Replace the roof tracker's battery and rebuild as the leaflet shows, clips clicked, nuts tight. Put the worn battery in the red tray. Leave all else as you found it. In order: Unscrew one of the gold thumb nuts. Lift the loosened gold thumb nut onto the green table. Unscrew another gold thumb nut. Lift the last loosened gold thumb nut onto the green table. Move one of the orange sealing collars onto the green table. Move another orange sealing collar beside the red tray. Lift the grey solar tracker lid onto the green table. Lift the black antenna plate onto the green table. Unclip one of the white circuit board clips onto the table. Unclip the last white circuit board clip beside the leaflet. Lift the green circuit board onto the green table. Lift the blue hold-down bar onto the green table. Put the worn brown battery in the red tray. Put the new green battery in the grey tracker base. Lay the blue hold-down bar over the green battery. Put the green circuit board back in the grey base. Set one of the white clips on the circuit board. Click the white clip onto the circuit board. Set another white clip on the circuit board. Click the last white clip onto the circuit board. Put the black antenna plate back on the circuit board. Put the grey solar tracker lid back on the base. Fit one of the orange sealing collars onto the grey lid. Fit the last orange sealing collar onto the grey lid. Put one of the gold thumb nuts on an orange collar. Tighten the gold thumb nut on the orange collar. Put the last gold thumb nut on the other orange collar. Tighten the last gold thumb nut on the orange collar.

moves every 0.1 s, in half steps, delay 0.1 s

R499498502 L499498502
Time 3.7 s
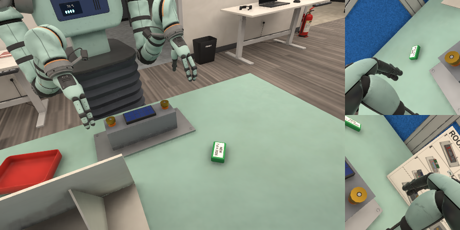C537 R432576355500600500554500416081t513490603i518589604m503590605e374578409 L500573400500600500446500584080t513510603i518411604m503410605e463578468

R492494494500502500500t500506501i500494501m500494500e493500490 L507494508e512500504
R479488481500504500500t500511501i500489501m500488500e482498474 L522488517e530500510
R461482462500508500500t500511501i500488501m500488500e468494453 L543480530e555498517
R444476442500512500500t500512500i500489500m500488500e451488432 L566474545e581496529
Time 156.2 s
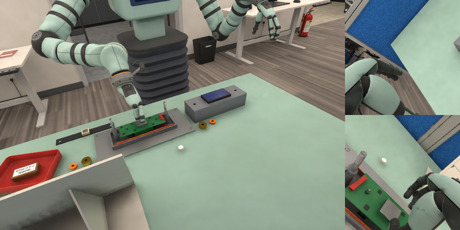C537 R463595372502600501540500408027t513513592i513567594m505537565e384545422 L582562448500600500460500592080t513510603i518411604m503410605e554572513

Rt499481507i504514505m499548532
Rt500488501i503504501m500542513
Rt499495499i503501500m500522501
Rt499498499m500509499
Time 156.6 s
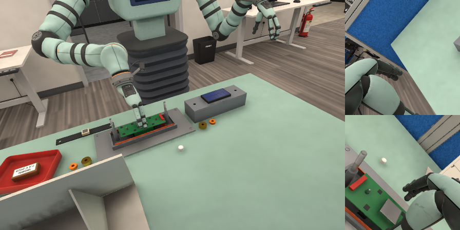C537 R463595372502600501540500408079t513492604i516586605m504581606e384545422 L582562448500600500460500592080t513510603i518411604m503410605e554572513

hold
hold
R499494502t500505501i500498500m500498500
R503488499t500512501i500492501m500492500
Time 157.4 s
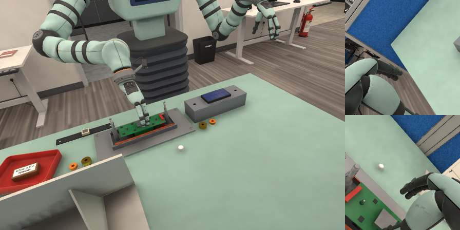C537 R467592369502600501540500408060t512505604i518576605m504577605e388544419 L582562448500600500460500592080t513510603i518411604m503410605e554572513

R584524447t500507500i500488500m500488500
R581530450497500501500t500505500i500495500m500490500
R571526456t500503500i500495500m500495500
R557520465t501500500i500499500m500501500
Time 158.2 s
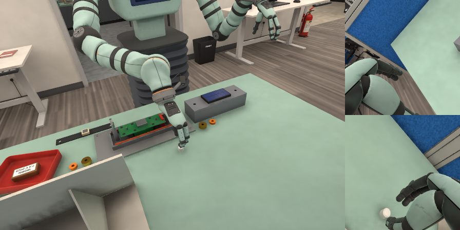C537 R495601351500600500539500408029t513519604i518559605m504562605e425543414 L582562448500600500460500592080t513510603i518411604m503410605e554572513

R497498501500500500500t500502500i500499500
Rt500499500i500501500m500499500
hold
R499500502
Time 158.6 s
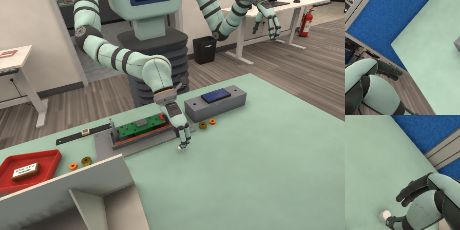C537 R495601351500600500540500408028t513519604i518560605m504561605e426543414 L582562448500600500460500592080t513510603i518411604m503410605e554572513

R497510501
R497522501
R498532504
R498536504
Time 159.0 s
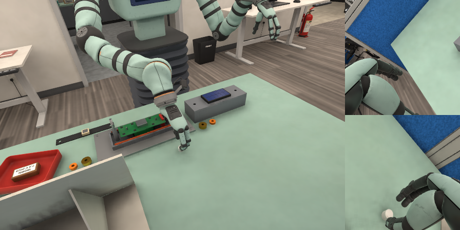C537 R495604350500600500539500408030t513518604i518561605m504560605e427544415 L582562448500600500460500592080t513510603i518411604m503410605e554572513

R497522501
R499504502
hold
hold
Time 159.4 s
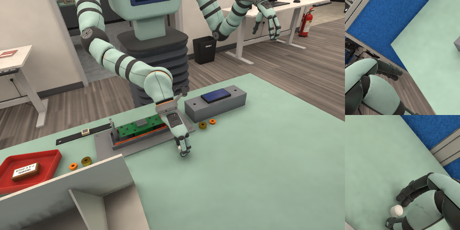C537 R495610351500600500540500408030t513518604i518561605m504560605e429545416 L582562448500600500460500592080t513510603i518411604m503410605e554572513

Rt500503500i500497500m500497500
Rt500505500i500495500m500495500
Ri500495500
Rt500504500i500495500m500495500
Rt500504500i500495500m500495500
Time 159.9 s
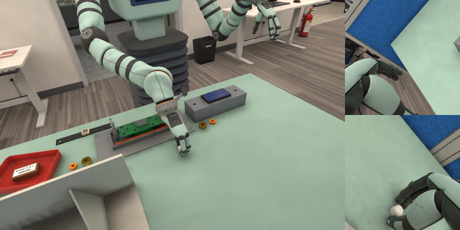C537 R495609351500600500539500408022t513522604i518556605m504556605e429545416 L582562448500600500460500592080t513510603i518411604m503410605e554572513

Ri500495500m500495500
Rt500504500i500494500m500495500
Rt500504500m500496500
Rt500502500
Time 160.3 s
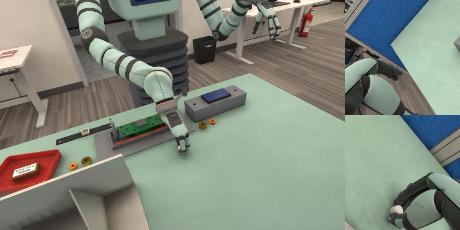C537 R495609351500600500539500408012t513526604i518550606m504550605e429545416 L582562448500600500460500592080t513510603i518411604m503410605e554572513

Rt500504499i500498499m500499499
Rt500508498i499495498m500498499
Rt501511496i499494497m500497498
R499494502
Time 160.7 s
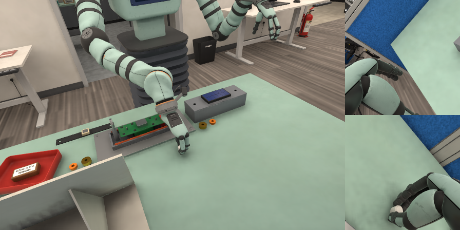C537 R495609351500600500539500408010t513527605i518549605m504550605e429545416 L582562448500600500460500592080t513510603i518411604m503410605e554572513

R499486502t501511497i500493498m500495498
R496476503t500508498i500494499m500496499e487490491
R488458514t500506499i500495499e465490488
R479442527t500507498
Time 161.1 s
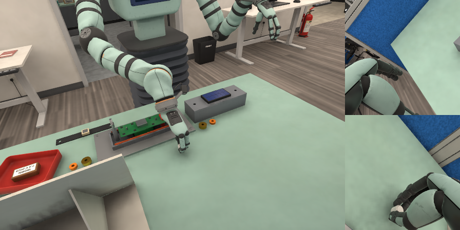C537 R495607351500600500540500408008t513528604i518548605m503549605e427544415 L582562448500600500460500592080t513510603i518411604m503410605e555572513

R467440546t500509497i499495498
R453448563t500510497i499494498
R447454571t501511497i499493498m500496498
R446462573
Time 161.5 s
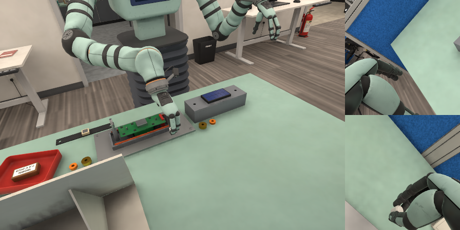C537 R488595360500600499539499408008t513528604i517548605m503549606e412545415 L582562448500600500460500592080t513510603i518411604m503410605e554572513

R450478569i500493497m500495498
R458494559e445502514
R472510540e465504511
R484520521
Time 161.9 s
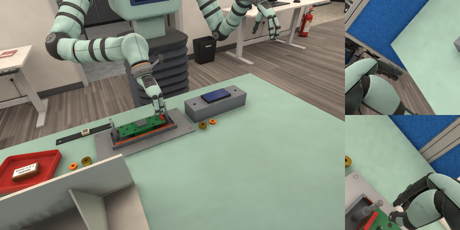C537 R477590374500600499540499408008t513528604i518547605m503549605e396547418 L582562448500600500460500592080t513510603i518411604m503410605e554572513

R493516510
R498508504
hold
hold
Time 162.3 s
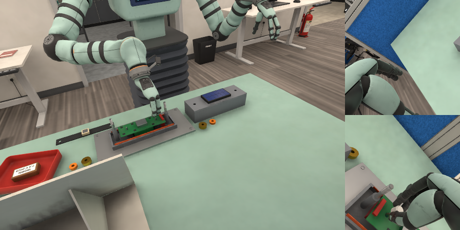C537 R476594377500600500539500408008t513528604i518547605m503549605e394548420 L582562448500600500460500592080t513510603i518411604m503410605e555572512

hold
R499502502500498500500
R500506500
R500510500
R499512502
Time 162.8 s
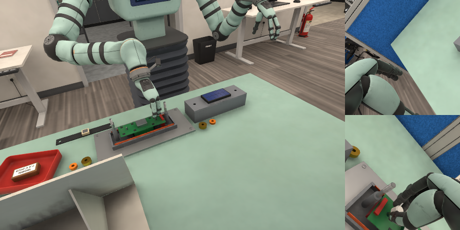C537 R476595377500600500540500408008t513528604i518547605m503549605e394548420 L582562448500600500460500592080t513510603i518411604m503410605e555572512

R499510502
R499508502
R499506502
R499504502
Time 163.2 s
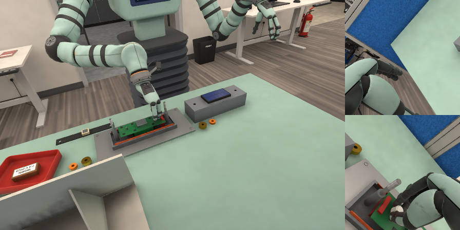C537 R476598377500600500540500408008t513528604i518547605m503549605e395550421 L582562448500600500460500592080t513510603i518411604m503410605e555572512

R499502502
hold
hold
Rt500506498i500497499m500498499
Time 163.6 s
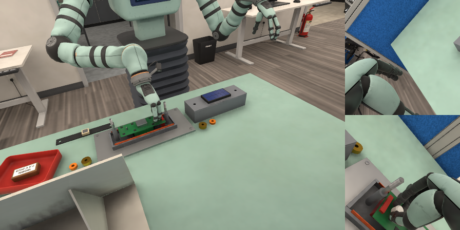C537 R476599377500600500540500408008t513528604i518547605m503549605e395550421 L582562448500600500460500592080t513510603i518411604m503410605e555572512

Rt501500500i500499500m500500501
Rt500499500i500501500m500501500
Rt500499500i500502500m500502500
Rt500498500i500502500m500503500
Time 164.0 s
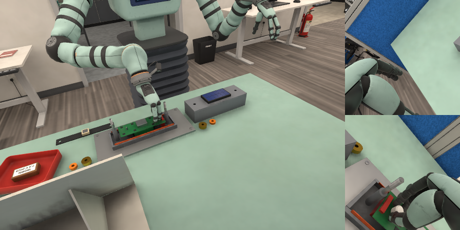C537 R476599377500600500540500408010t513526605i518548605m503549606e395550421 L582562448500600500460500592080t513510603i518411604m503410605e555572512

Rt500497500i500503500m500503500
Rt500494500i500507500m500508500
Rt500494500m501508500
Rt499494500
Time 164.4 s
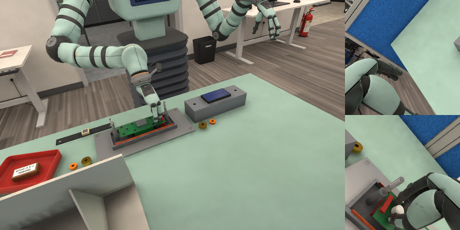C537 R476599377500600500540500408017t513523605i518552605m503553605e395550421 L582562448500600500460500592080t513510603i518411604m503410605e555572512

Rm500501500
R499492502m500499500
R499486502t500501500
R499480502t500503500
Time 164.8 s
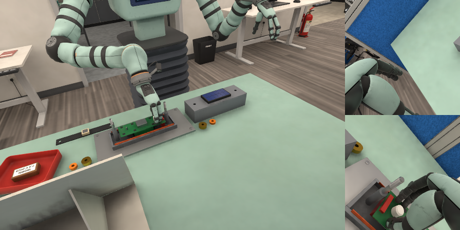C537 R476599377500600500540500408027t512518605i518556605m503558605e395550421 L582562448500600500460500592080t513510603i518411604m503410605e555572512

R498474504t500504500
R495478504
hold
hold
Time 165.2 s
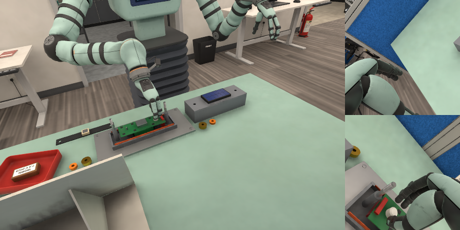C537 R475595377500600500540500408023t513521605i518556605m503557605e394549420 L582562448500600500460500592080t513510603i518411604m503410605e555572512

hold
Rt500505500i499495500m500495500
hold
Rt500505500i500495500m500495500
Rt500505500i500495500m500495500
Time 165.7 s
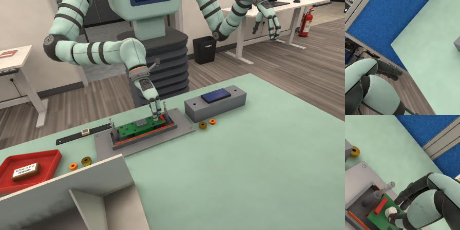C537 R475595377500600500540500408015t513526605i517552605m503553605e394549420 L582562448500600500460500592080t513510603i518411604m503410605e555572512

Rt500505500i500495500m500495500
Rt500503500i500497500m500497500
Rt501514495i500491497m500495498
Rt500502500i500499500m500498500
